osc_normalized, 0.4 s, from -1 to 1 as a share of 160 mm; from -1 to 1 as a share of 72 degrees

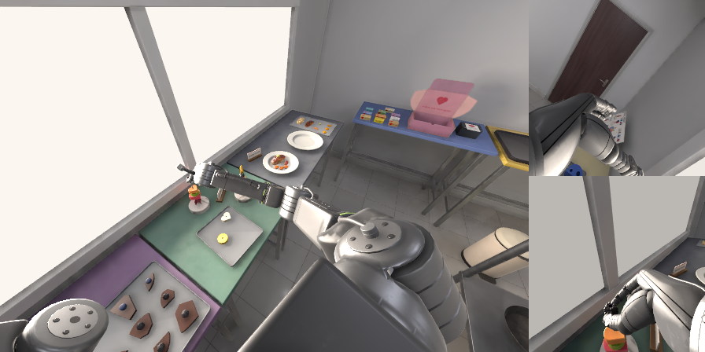R 708 -193 183, 53 47 -71, 66 -75 0, 8, tips 14 24 104, 13 52 106, 5 38 54, -8 35 48, -18 35 44. L 360 506 537, 68 70 -22, 72 -69 5, 81, tips 13 10 103, 18 -89 104, 3 -90 105, -11 -90 102, -24 -88 86. Base. Head -42 43. Camera 116 -56 691, 54 -49 -68, -68 -74 0

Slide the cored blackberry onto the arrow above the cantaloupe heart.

[-0.002, -0.003, -0.051, 0.000, 0.000, 0.000, 1.00, 0.000, 0.000, 0.000, 0.000, 0.000, 0.000, 0.000, 0.000, 0.000, 0.000, 0.000, 0.000, 0.000, 0.000, 0.000, -0.002, -0.002, 0.001, 0.000, 0.000, 0.000, -1.00, 0.000, 0.000, 0.000, 0.000, 0.000, 0.000, 0.000, 0.000, 0.000, 0.000, 0.000, 0.000, 0.000, 0.000, 0.000, 0.000, 0.000, 0.000, 0.000, 0.000]
